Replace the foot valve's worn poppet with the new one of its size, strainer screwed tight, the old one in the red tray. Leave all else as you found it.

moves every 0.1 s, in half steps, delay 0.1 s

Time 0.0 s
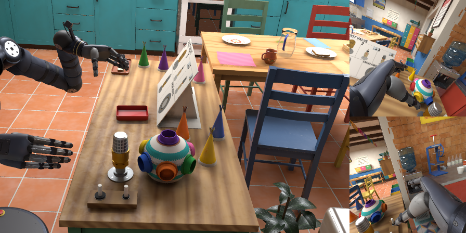C530 R439634431564549559577463447096t515488623i521606624m504606625r487607622l472604602e349690410 L456631551551547428415518451096t515512623i521394624m504394625r487393622l472396602e400680619

hold
R500496500 L500496500
R500484500e500484500 L500484500e500484500
R500470500e498468502 L500470500e498468500
R498456500e500458500 L498456502e500458500
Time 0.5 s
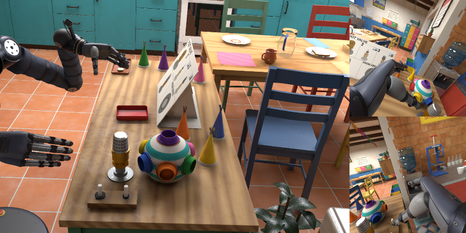C530 R440630431564549559577463447096t515488623i521606624m504606625r487607622l472604602e349686410 L456627551551547428415518451096t515512623i521394624m504394625r487393622l472396602e400676619

R498448500e505452495 L498448500e508450499
R500448500e505452495 L500450500e508450499
R500458500e502458500 L502458500e502458498
R500462500e500462502 L500460500e498462500
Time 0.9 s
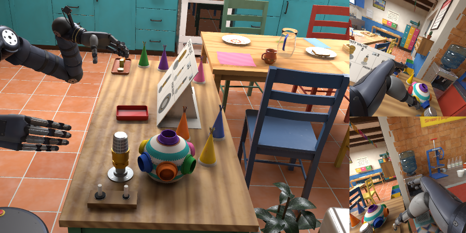C530 R439619431564549559577463447096t515488623i521606624m504606625r487607622l472604602e350676409 L456617551551547428415518451096t515512623i521394624m504394625r487393622l472396602e401666619

R500460502e500460500 L500460500e500460500
R500458500e500460500 L500458500e500460500
R500460500e500460500 L500458500e500460500
R500462500e498460500 L500460500e498460500
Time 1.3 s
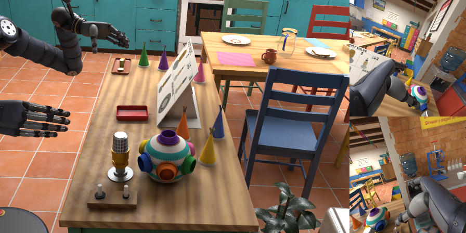C530 R439610431564549559577463447096t515488623i521606624m504606625r487607622l472604602e350667409 L456607551551547428415518451096t515512623i521394624m504394625r487393622l472396602e402657619

R500466500e495464503 L498466500e494466501
R498476500e493472507 L498476500e488474502
Re495488505
R500498500
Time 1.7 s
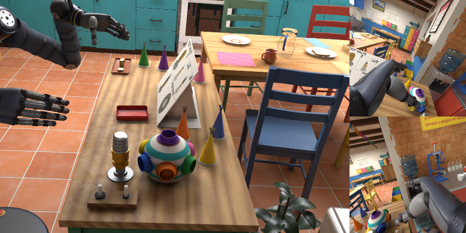C530 R439605431564549559577463447096t515488623i521606624m504606625r487607622l472604602e349661410 L455602551551547428415518451096t515512623i521394624m504394625r487393622l472396602e400651619

R502500500
hold
hold
B501500502
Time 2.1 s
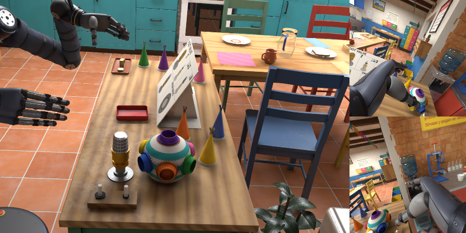C530 R439605431564549559577463447096t515488623i521606624m504606625r487607622l472604602e349661410 L456602551551547428415518451096t515512623i521394624m504394625r487393622l472396602e400651619

B509500513
B522501530
R510504502 L510504502 B533501546
B538502552
